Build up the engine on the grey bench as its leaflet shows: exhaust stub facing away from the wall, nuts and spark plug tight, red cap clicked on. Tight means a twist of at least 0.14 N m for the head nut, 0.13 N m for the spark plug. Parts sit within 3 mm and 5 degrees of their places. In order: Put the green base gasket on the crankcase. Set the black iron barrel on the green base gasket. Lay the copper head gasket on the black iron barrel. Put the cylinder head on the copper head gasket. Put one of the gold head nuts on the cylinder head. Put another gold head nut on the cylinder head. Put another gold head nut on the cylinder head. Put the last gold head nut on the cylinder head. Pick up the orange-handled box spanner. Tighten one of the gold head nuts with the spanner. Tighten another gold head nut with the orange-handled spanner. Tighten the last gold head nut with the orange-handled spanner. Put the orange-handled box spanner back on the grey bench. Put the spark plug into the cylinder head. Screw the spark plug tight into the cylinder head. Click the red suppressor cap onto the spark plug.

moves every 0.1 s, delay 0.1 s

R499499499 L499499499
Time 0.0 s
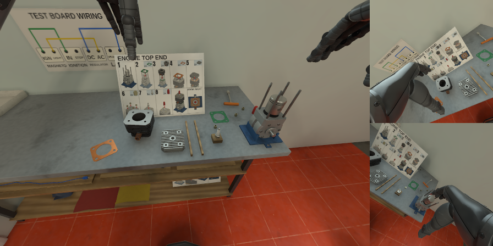C543 R575523319500600500485500599096t515488623i521606624m504606625r487607622l472604602e625513244 L472520337500600500515500401096t515512623i521394624m504394625r487393622l472396602e417519289

R499497499 L499497499
R499491498e500491496 L499491498e501493498
R499483497501500500500e499481493 L499483497501500500500e502486497
R499476497e499472491 L499476496e503479495
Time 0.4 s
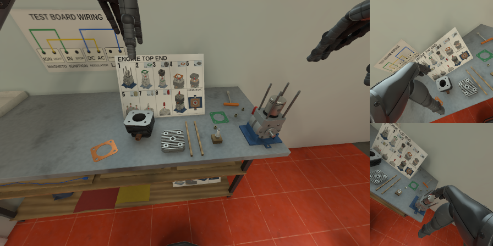C542 R575523320500600501485499599096t515488623i521606624m504606625r487607622l472604602e625512244 L471520337500600500515500401096t515512623i521394624m504394625r487393622l472396602e417519289

R499472497e497468492 L499472497e505477496
R499469499e496466493 L499469499e507475496
R499471499e496468494 L499472500e507476497
R499474500e498471495 L499476500e505478497
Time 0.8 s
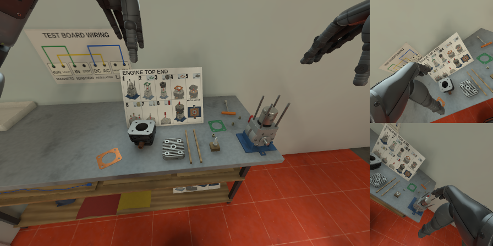C540 R575523324500600501485499599096t515488623i521606624m504606625r487607622l472604602e623510246 L471519342500600500515500401096t515512623i521394624m504394625r487393622l472396602e419520292

R499477500e499473496 L499477500e503479498
R499476500e499473497 L499476500e504478498
R498476500e498472497 L499476500e503478498
R498477500e499474498 L498478500e502479498
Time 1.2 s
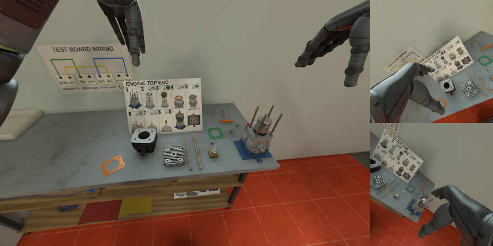C539 R574523327500600501485499599096t515488623i521606624m504606625r487607622l472604602e622511247 L470520345500600500515500401096t515512623i521394624m504394625r487393622l472396602e419523294

R498477500e499474498 L498478500e502479499
R499476500e499474498 L498477501e503479499
R499477501e499474499 L499477500e503478499
R499478501e500476499 L499478500e502479499
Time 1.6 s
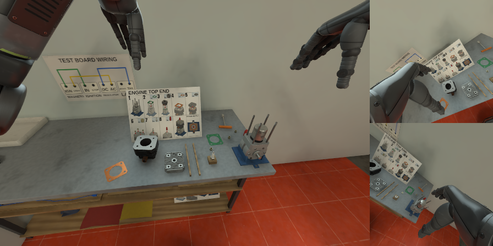C538 R574524330500600501485499599096t515488623i521606624m504606625r487607622l472604602e621510248 L470521347500600500515500401096t515512623i521394624m504394625r487393622l472396602e419524296

R499481500500500500500e501478499 L499482500e500481500
R499486499e502483499 L499487500499500500500e499486501
hold
hold
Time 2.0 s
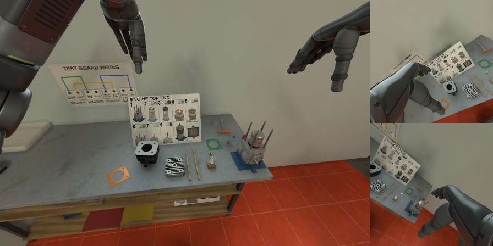C537 R574527331500600501485499599096t515488623i521606624m504606625r487607622l472604602e621509249 L470524348500600500515500401096t515512623i521394624m504394625r487393622l472396602e419525297

hold
hold
hold
hold
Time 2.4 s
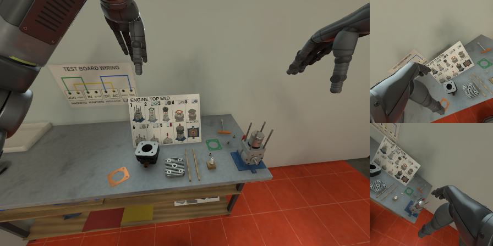C537 R574527331500600501485499599096t515488623i521606624m504606625r487607622l472604602e621509249 L470524348500600499515500401096t515512623i521394624m504394625r487393622l472396602e419525297

hold
R498499499499501501500
R498500499498502502500
R497502499498504504500
R497503498497506505500 L498499499
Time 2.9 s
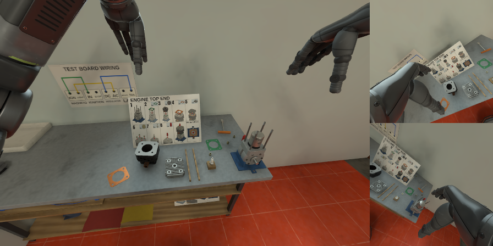C537 R573527331498600499487501599096t515488623i521606624m504606625r487607622l472604602e621509249 L470524348500600499515499401096t515512623i521394624m504394625r487393622l472396602e419525297

R496504498496508507500
R496504497495509509500
R495506498495511511500e500500497
R495507498494513512500 L499499499
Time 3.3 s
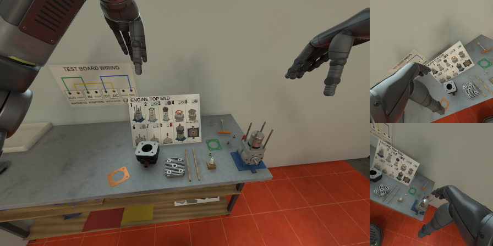C537 R572529330487599494497505600096t515488623i521606624m504606625r487607622l472604602e621509249 L470524348500600499515500401096t515512623i521394624m504394625r487393622l472396602e419525297

R494507497492515513500
R494508497491517515500
R494509498490519516500
R494509498489521517500e501500496
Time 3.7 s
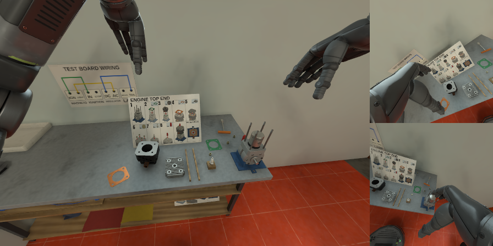C537 R569533330464593488519519596096t515488623i521606624m504606625r487607622l472604602e622510248 L470523348500600499515499401096t515512623i521394624m504394625r487393622l472396602e419525297

R494509498488523518500e500499495
R494509498487525518500e500500496
R495511499485527519500e501502497
R496511499484528520500e501501497
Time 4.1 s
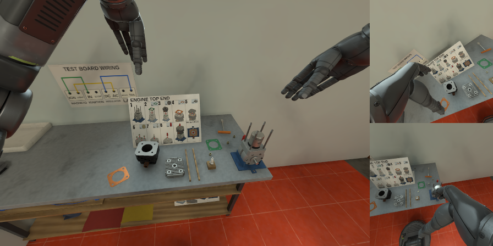C537 R566536329442580489538539583096t515488623i521606624m504606625r487607622l472604602e621509247 L470523348500600499515499401096t515512623i521394624m504394625r487393622l472396602e419525297

R497510499483530520500e501501496
R498511499481532520500
R499512500479533520500
R501512500478535521500
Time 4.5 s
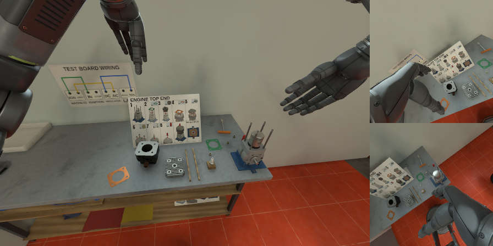C537 R565540330420559501552569551096t515488623i521606624m504606625r487607622l472604602e622510245 L470523348500600499515499401096t515512623i521394624m504394625r487393622l472396602e419525297

R502513500477536520500
R503514499475537520500e502503496
R504515499473538520500e502503497
R506516498471538520500e503504497
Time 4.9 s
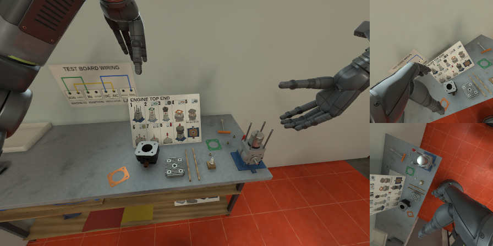C537 R566545331412540527541591500096t515488623i521606624m504606625r487607622l472604602e622510243 L470523348500600499515499401096t515512623i521394624m504394625r487393622l472396602e419525297

R507516497470538519500e502502496
R507517496469539518500e502503496
R507518494467539518500e501502495
R507519492465539518500e502503494
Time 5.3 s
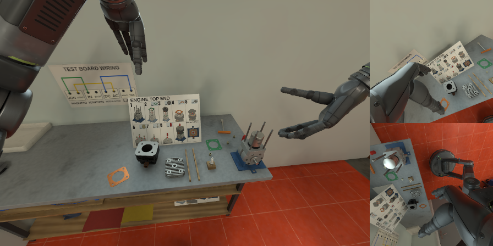C537 R570553331428536559497583445096t515488623i521606624m504606625r487607622l472604602e623512241 L470524348500600499515499401096t515512623i521394624m504394625r487393622l472396602e419525297

R507518490464539518500e502503495
R506518489463538518500e502503495
R505517487463537518500e502503495
R504516486461536517500e502503494
